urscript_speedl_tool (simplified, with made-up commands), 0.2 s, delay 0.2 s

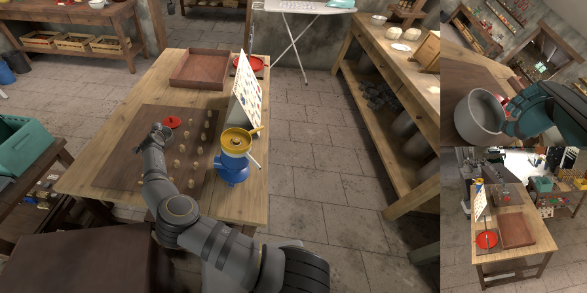R -261 627 615, -5 91 41, -14 -42 90, 16, tips 13 25 104, 18 54 105, 3 54 105. Base. Head -6 49. Camera 741, 0 75 66, 100 0 0

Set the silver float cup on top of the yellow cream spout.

speedl(in_tool([0.000, -0.002, 0.006, 0.00, 0.00, 0.00]), a=5)
rq_move(202)
set_thumb([0.000, 0.000, 0.000])
set_index([0.000, 0.000, 0.000])
set_middle([0.000, 0.000, 0.000])
set_base([0.000, 0.000, 0.00])
set_head([0.00, 0.00])
